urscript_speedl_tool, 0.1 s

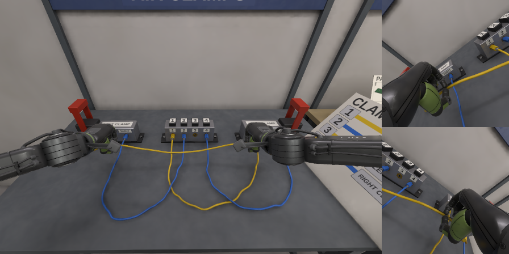R 205 409 437, 0 93 36, 0 -36 93, 0, tips 17 36 106, 19 52 108, 6 45 63, -10 43 56, -22 42 51. L -273 410 430, 0 94 35, 1 35 -94, 0, tips 17 -37 106, 19 -52 109, 7 -45 63, -10 -43 56, -22 -42 51. Base. Head 0 37. Camera 532, 0 61 79, 100 0 0

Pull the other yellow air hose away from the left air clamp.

speedl(in_tool([-0.079, -0.140, 0.142, 0.16, 0.00, 0.00]), a=5) # right
rq_move(254) # right
set_thumb([0.000, 0.000, 0.000]) # right
set_index([0.000, 0.000, 0.000]) # right
set_middle([0.000, 0.000, 0.000]) # right
set_ring([0.000, 0.000, 0.000]) # right
set_little([0.000, 0.000, 0.000]) # right
speedl(in_tool([0.102, 0.136, 0.132, -0.24, -0.01, -0.01]), a=5) # left
rq_move(255) # left
set_thumb([0.000, 0.000, 0.000]) # left
set_index([0.000, 0.000, 0.000]) # left
set_middle([0.000, 0.000, 0.000]) # left
set_ring([0.000, 0.000, 0.000]) # left
set_little([0.000, 0.000, 0.000]) # left
set_base([0.000, 0.000, 0.00])
set_head([0.00, 0.00])
